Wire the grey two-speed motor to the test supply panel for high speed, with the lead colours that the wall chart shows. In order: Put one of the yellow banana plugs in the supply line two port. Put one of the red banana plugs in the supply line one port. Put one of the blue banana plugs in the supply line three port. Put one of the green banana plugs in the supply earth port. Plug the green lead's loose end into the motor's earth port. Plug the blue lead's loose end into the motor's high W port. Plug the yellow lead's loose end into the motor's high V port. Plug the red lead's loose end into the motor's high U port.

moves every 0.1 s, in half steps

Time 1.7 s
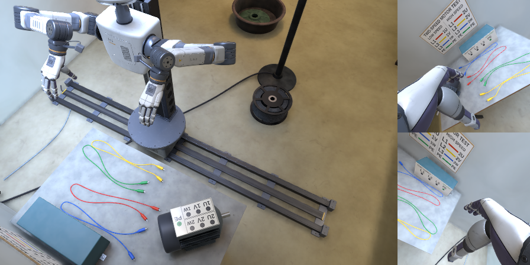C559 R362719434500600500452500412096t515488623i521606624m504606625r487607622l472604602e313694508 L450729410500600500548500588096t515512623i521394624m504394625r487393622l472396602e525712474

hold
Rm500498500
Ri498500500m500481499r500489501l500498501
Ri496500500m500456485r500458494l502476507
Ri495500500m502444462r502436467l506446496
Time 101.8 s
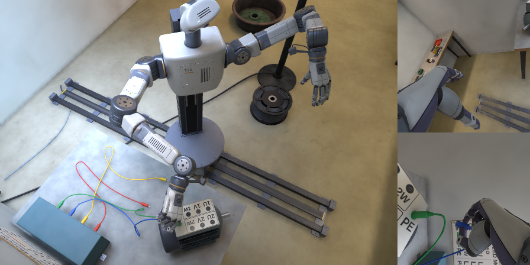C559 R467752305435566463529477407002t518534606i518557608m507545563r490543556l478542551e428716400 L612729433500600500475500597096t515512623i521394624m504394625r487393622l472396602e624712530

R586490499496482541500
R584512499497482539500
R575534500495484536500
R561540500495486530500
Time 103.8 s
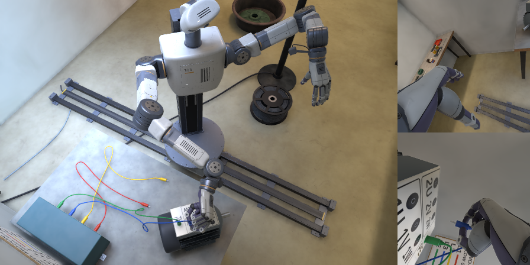C559 R488758305422537449551489415002t518534606i518557608m507545563r490543556l478542551e449721399 L612729433500600500475500597096t515512623i521394624m504394625r487393622l472396602e624713530

hold
hold
R500508500
R502518501501500502500
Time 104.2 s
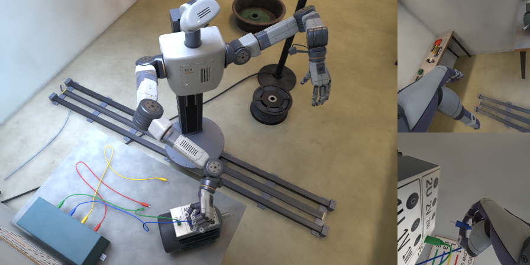C559 R488758305422537449551489415002t518534606i518557608m507545563r490543556l478542551e449721399 L612729433500600500475500597096t515512623i521394624m504394625r487393622l472396602e624713530

R502530499
R504536499501500502500
R502536501
R502530501
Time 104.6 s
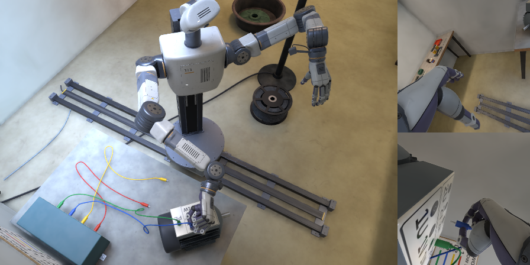C559 R489764305422536449551490415002t518534606i518557608m507545563r490543556l478542551e451724398 L612729433500600500475500597096t515512623i521394624m504394625r487393622l472396602e624713530

R500522500
R502516501502500501500
R501514502
R503514503
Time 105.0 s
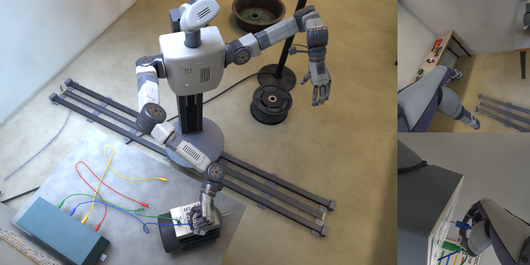C559 R489768305422537449551491414002t518534606i518557608m507545563r490543556l478542551e452726398 L612729433500600500475500597096t515512623i521394624m504394625r487393622l472396602e624713530

R502512501
R502512501500500500500t501508497i502491495
Rt502510496i502489494
Rt502511495i502488493
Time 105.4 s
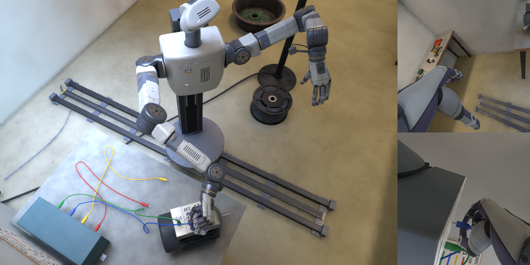C559 R489769305422536449551490415002t517534606i518557608m507545563r490543556l478542551e452726398 L612729433500600500475500597096t515512623i521394624m504394625r487393622l472396602e624713530

Rt503513494i503487492
Rt503515493i503485491
Rt503516491i503484490
hold
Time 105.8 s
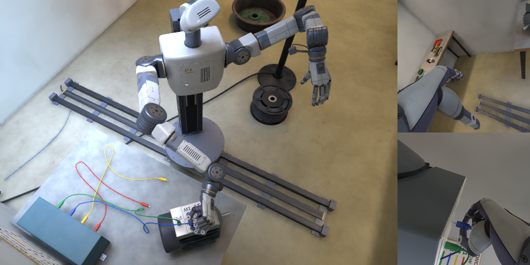C559 R489769305422536449551490415001t517535606i519557608m507545563r490543556l478542551e452726398 L612729433500600500475500597096t515512623i521394624m504394625r487393622l472396602e624713530

Ri503484490
R500510500
R500512500
R500514500
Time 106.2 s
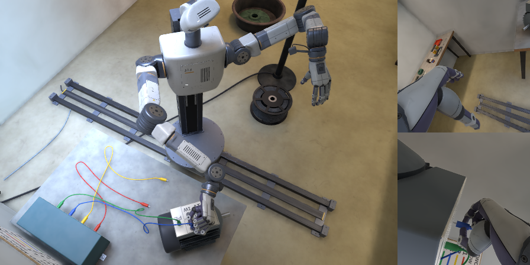C559 R489769305422536449551490415001t517535606i519557607m507545563r490543556l478542551e452726398 L612729433500600500475500597096t515512623i521394624m504394625r487393622l472396602e624713530

R500516500
hold
hold
hold
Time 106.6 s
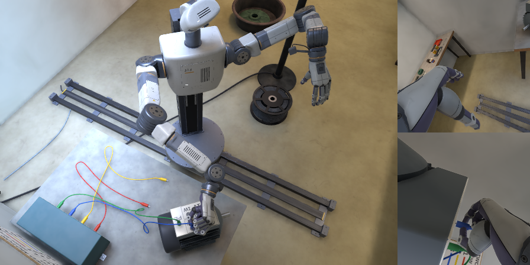C559 R489770305422536449551490415001t517535606i519557607m507545563r490543556l478542551e452727398 L612729433500600500475500597096t515512623i521394624m504394625r487393622l472396602e624713530

R501514498
R501518498
R500526500
R500530500
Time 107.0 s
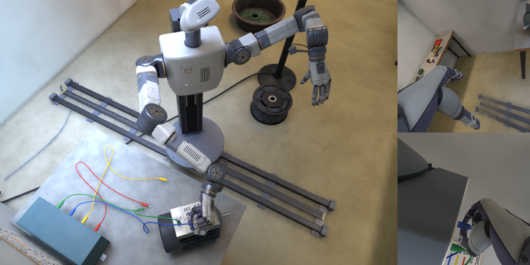C559 R489770305422536449551490414001t516535606i519557607m507545563r490543556l478542551e452727398 L612728433500600500475500597096t515512623i521394624m504394625r487393622l472396602e624712530

R500532500
R501534498
hold
hold
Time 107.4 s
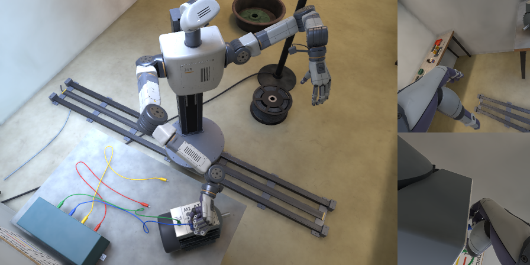C559 R489772305422536449551489414001t516535606i518557607m507545563r490543556l478542551e453728398 L612728433500600500475500597096t515512623i521394624m504394625r487393622l472396602e624713530

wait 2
R500520500
R501516498
R501510498
R500502500t503512493i503488493
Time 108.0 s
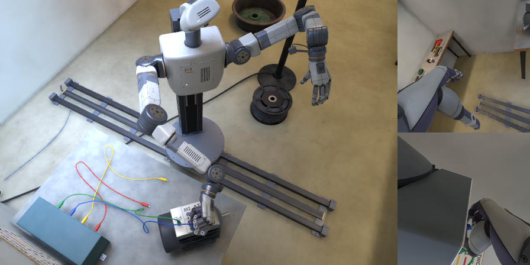C559 R489771305422536449551490414001t516535606i519557607m507545563r490543556l478542551e452728398 L612728433500600500475500597096t515512623i521394624m504394625r487393622l472396602e624713530

R500500500t501504498i501496498
R500498500t499499500i500501500
Rt499497500i500503500
R502498501t499495500i500504500
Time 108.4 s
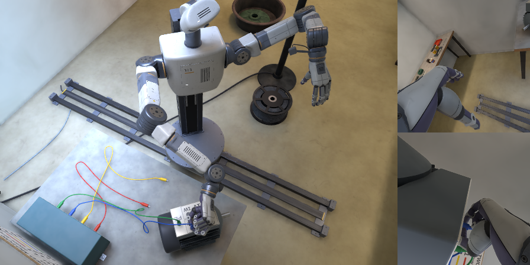C559 R489771305422537449551491415003t517534606i518559608m507545563r490543556l478542551e452727398 L612729433500600500475500597096t515512623i521394624m504394625r487393622l472396602e624713530

R507496504t500493501i499507499m500499505r500498504l500498504
R514492510t501496500i499506500m500499506r500499504l500499503
R521486521501502496500t501499500i499503500m500500506r500498507l501498506
R523480534501504490500m500500506l501500503
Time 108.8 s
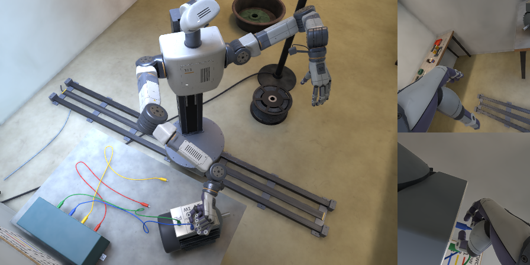C559 R492770307422537450551491414012t517527606i517565607m507544568r490541560l478540554e453726398 L612729433500600500475500597096t515512623i521394624m504394625r487393622l472396602e624712530

R516476549503506482500m500500506r500500504l500500503
R504474562506508475500r500500502l500500502
R489482572507512469500r500500502
R476494578507514464500
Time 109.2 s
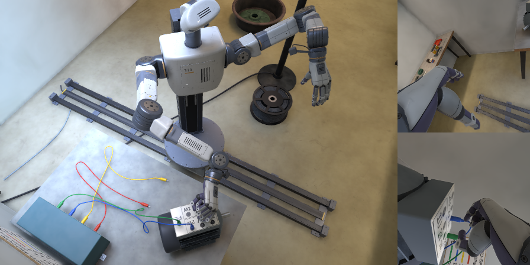C559 R493766318426550455545486412011t517528606i517565608m507544574r490541564l478540558e447720399 L612729433500600500475500597096t515512623i521394624m504394625r487393622l472396602e624713530

R467510580508514461500r500500502l501500501
R463520579508514461500
R460526576508516461500
R459532573510516461500l500499501
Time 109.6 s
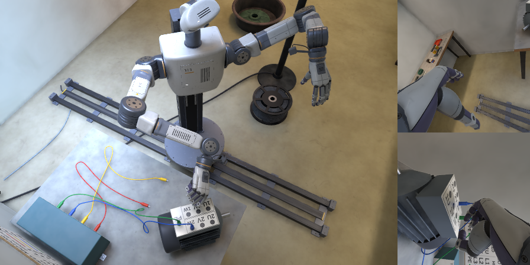C559 R487769334438569463532480407011t517528606i517565608m507544574r490541566l479540559e433717399 L612729433500600500475500597096t515512623i521394624m504394625r487393622l472396602e624713530

R456540570510516461500
R454544568510514461500e417530506
R453548565508514461500
R452548563508514461500
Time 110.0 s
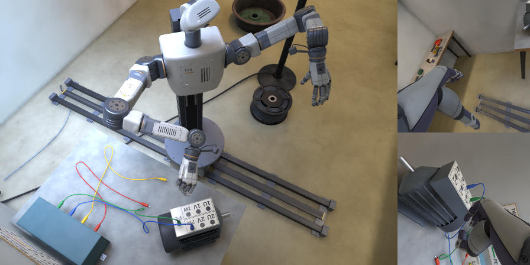C559 R480777348456585472518478404011t517528606i517565608m507544574r490541566l478539560e417722401 L612729433500600500475500597096t515512623i521394624m504394625r487393622l472396602e624713530

R452552563510516461500
R450554562510514461500
R451556558510514461500
R448556555508514461500
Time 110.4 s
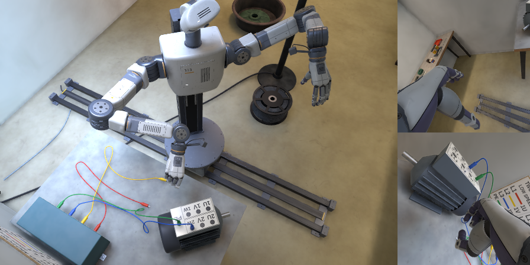C559 R471788360477595481503481402011t517528606i517565608m507544574r490541566l478539560e400729406 L612729433500600500475500597096t515512623i521394624m504394625r487393622l472396602e624713530

R449558551507514462500
R447560551507514462500
R448562547509514463500
R445564544509514463500
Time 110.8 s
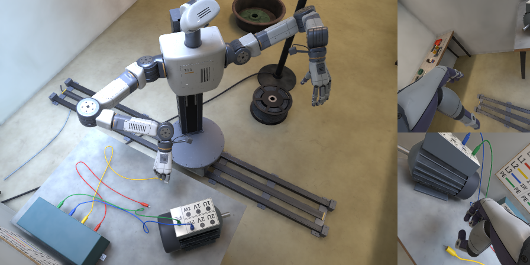C559 R462800370501599486489487401011t517528606i517565608m507544574r490541566l478539560e383738415 L612729433500600500475500597096t515512623i521394624m504394625r487393622l472396602e624713530

R445566537507512462500
R443568531507512462500
R448564520507512464500
R455556511507512471500
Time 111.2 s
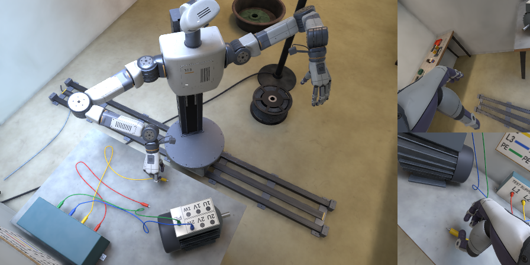C559 R452812376524597490479495402011t517528606i517565608m507544574r490541566l478539560e369745430 L612729433500600500475500597096t515512623i521394624m504394625r487393622l472396602e624713530

R467540505505508478500
R477526499502504486500
R488512498
hold
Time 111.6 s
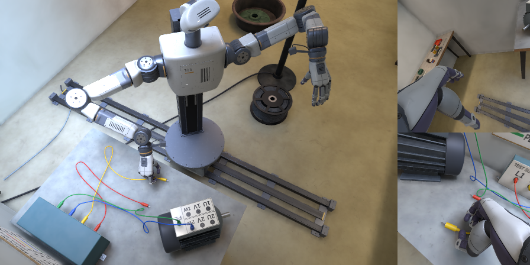C559 R448818377535593491475500403011t517528606i517565608m507544574r490541566l478539560e365747437 L612729433500600500475500597096t515512623i521394624m504394625r487393622l472396602e624713530

R500500500
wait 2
R507504498
R514510496
R523520494
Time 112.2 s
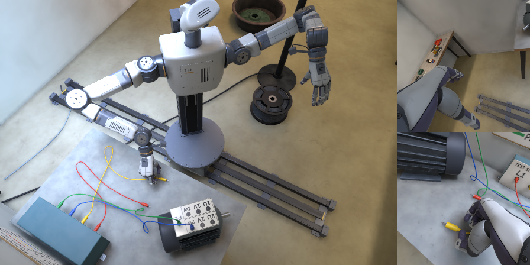C559 R449819377534593491475500403011t517528606i517565608m507544574r490541566l478539560e366747436 L612729433500600500475500597096t515512623i521394624m504394625r487393622l472396602e624713530

R527526494
R523528494
R514526496e518504476
R504524499
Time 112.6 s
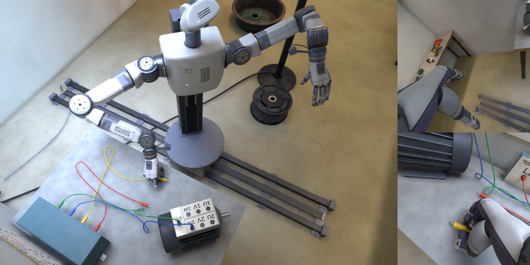C559 R453824375534594491475500403011t517528606i517565608m507544574r490541566l478539560e369749430 L612729433500600500475500597096t515512623i521394624m504394625r487393622l472396602e624713530

R502520501
hold
R500506500
hold
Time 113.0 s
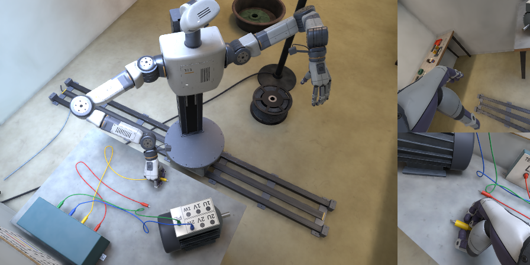C559 R453826376534593491475500403011t517529606i517565608m507544574r490541566l478539560e370749429 L612729433500600500475500597096t515512623i521394624m504394625r487393622l472396602e623713530

Rt500504500i500495500
hold
hold
Rt500503500i500495500
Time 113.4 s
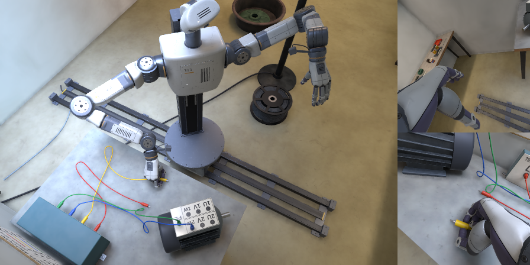C559 R453826375534593491475500403005t518532606i518561607m507544574r490541566l478539560e370749429 L612729433500600500475500597096t515512623i521394624m504394625r487393622l472396602e623713530

Rt500502501
R500504500t500498501i501495501
Rt500499500i500499499
Rt501503498i501497497m500500498r500500498l501501498
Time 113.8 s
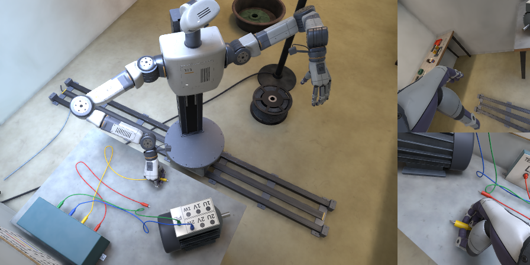C559 R453826375534593491475500403004t518532606i518558608m507544574r490541566l478539560e370749429 L612729433500600500475500597096t515512623i521394624m504394625r487393622l472396602e623713530

Rt501507497i501495496m500500497r500500497
Rl501501497
Rt500506498i501493498m500500497r500500497l501500497
Rt500506498m500500497r500500497
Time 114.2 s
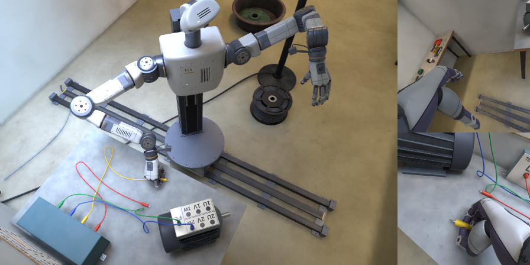C559 R453827375534593491475500403002t518534605i519558607m507544570r490541563l479540556e370749429 L612729433500600500475500597096t515512623i521394624m504394625r487393622l472396602e623713530

Rm500500497l500500498
Rm500500497r500500497l500500498
hold
R500502500t500508496i501492496m500500497r500501497l500501498
R500498500t501513493i503487493m500500497l500501498
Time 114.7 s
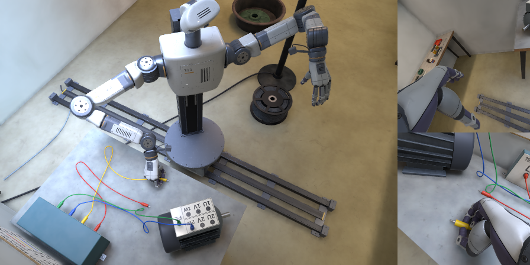C559 R453826375534593491475500403002t518534606i518558607m507544566r490541559l479540553e370749429 L612729433500600500475500597096t515512623i521394624m504394625r487393622l472396602e623713530

R501490498t501515492i503485491m500500497r500501498
R504472495499500504500t501514493i503486492m500501498r500501498l500501498
R507454490500496508500t501510496i502490496m500501498
R516440482499492518500t500507497i501493497r500501498
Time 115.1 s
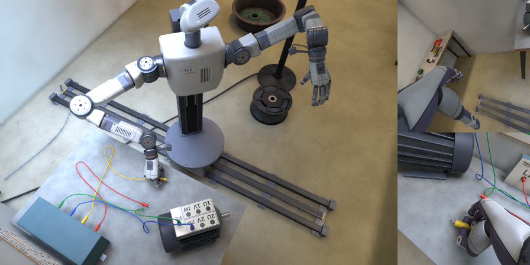C559 R453822375532594491476499403002t518534606i519557607m507545563r490542557l478541551e370748429 L612729433500600500475500597096t515512623i521394624m504394625r487393622l472396602e623713530

R523430472496490526500t501507497
R530424463494488534500r499501499
R534422458493486538500
R536424457494486540500e560452441
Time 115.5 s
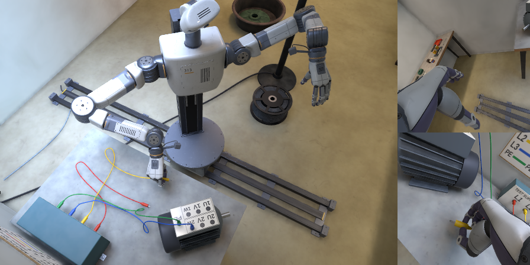C559 R458808368513599489484492402002t518534606i518557608m507545562r490543556l478541551e377742421 L612729433500600500475500597096t515512623i521394624m504394625r487393622l472396602e623713530

R536426457494486540500
R537426455494486540500
R537430455494486540500
R538430451492486539500
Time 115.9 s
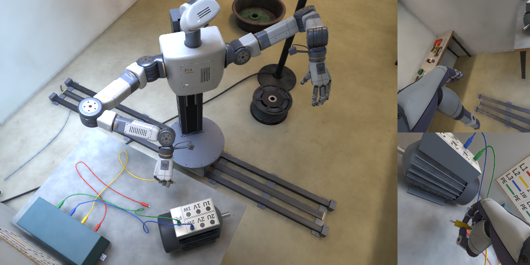C559 R464794359488598486497485401002t518534606i518557608m507545562r489543556l478541551e390733410 L612729433500600500475500597096t515512623i521394624m504394625r487393622l472396602e624712530

R538432451492484539500
R540434450492484539500
R540436450495486538500t501508496i502491495
R542438446495486538500t501510495i502490494
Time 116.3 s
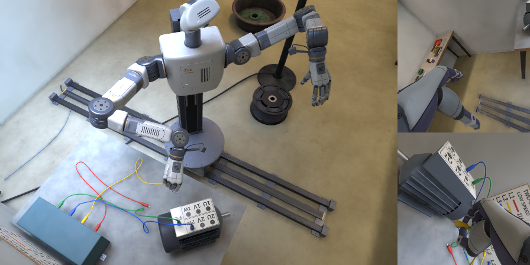C559 R470781349465591479511482402002t518534606i518557608m507545562r489543556l478541551e405724404 L612729433500600500475500597096t515512623i521394624m504394625r487393622l472396602e624712530

R542440444494486540500t501512494i502488493
R545444443492484539500t501513493i502487492
R545448441492484539500t502515492i503486492
R546452439492484539500t502517490i503485490
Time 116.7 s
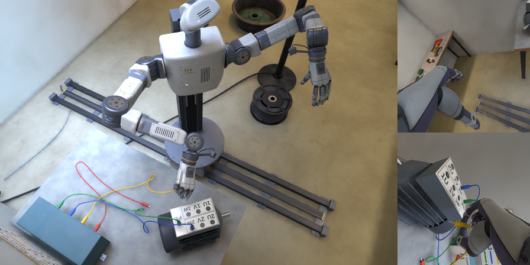C559 R478769338445578471526483405002t517534606i521556608m507545562r489543556l478541551e421718401 L612729433500600500475500597096t515512623i521394624m504394625r487393622l472396602e624712530

R546456437492486539500
R547462435493486538500
R550466432493484538500i503485491
R551474430492484539500
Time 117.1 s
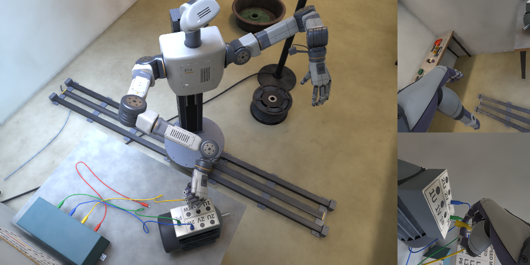C559 R487761325430560463538488408001t517535606i519557607m507545562r489543556l478541551e437715400 L612729433500600500475500597096t515512623i521394624m504394625r487393622l472396602e624712530

R551482428492484539500
R548490431493484538500
R542494438494486534500
R531498455495490524500
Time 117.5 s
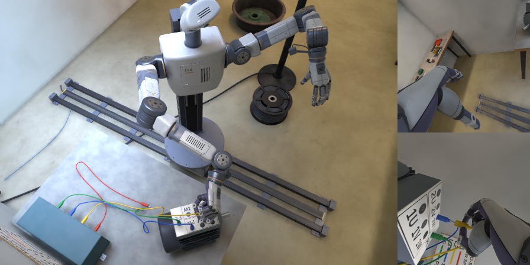C559 R496757311421540453549495413001t517535606i519557608m507545562r489543556l478541551e455719400 L612729433500600500475500597096t515512623i521394624m504394625r487393622l472396602e624712530

R519502472497494516500
R509502486498496508500
Rt503512493i502489493
Rt502508496i501493496l500501500
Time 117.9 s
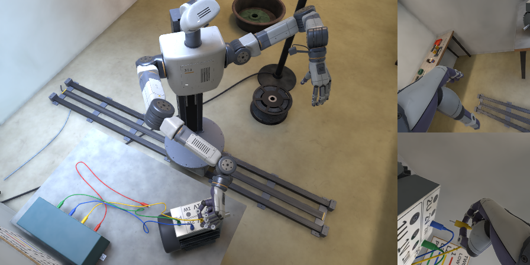C559 R498757307420533451552498414001t518535606i519557608m507545562r489543556l478541551e460722401 L612729433500600500475500597096t515512623i521394624m504394625r487393622l472396602e624712530

Rt501507497i500493497
hold
hold
hold
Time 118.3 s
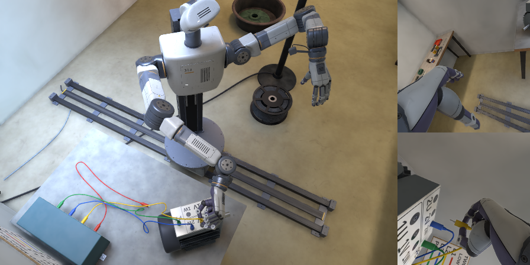C559 R498757307420533450552498414002t518534606i518557608m507545562r489543556l478542551e460722401 L612729433500600500475500597096t515512623i521394624m504394625r487393622l472396602e624712530

hold
hold
R500510500
R502520501
R504532501
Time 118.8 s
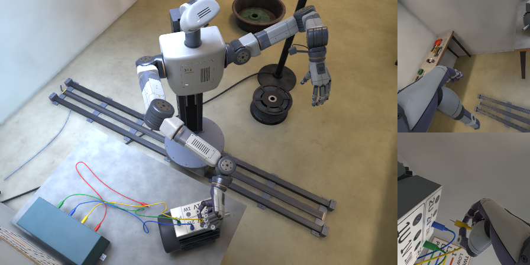C559 R498758307420533450552497414002t518534606i518557608m507545562r489543556l478542551e460723400 L612729433500600500475500597096t515512623i521394624m504394625r487393622l472396602e624713530

R503538503
R503538503
R502530501
R502522501
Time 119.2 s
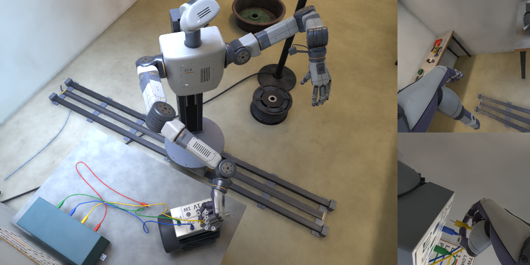C559 R499765308420533450552497414002t518534606i518557608m507545562r489543556l478542551e461726400 L612729433500600500475500597096t515512623i521394624m504394625r487393622l472396602e624713530

R502518501502500501500
R502514501
R502512501
R500512500
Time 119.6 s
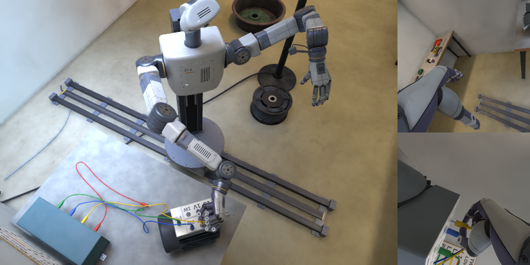C559 R499768308420533451552498414002t517534606i518557608m507545562r489543556l478542551e461728400 L612729433500600500475500597096t515512623i521394624m504394625r487393622l472396602e624712530

R500512500t502509495i502491494
Rt502511494i502489493
R500510500t503513494i503488493
Rt503514493i503487492
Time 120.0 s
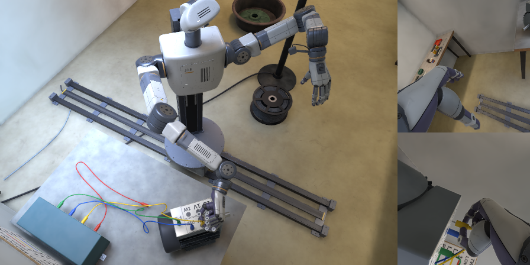C559 R499768308420533451552498414002t517535606i519557608m507545562r489543556l478542551e462728400 L612729433500600500475500597096t515512623i521394624m504394625r487393622l472396602e624713530

Rt503515492i503485491
Rt501515491i499483488
Rt503516491i503484490
hold
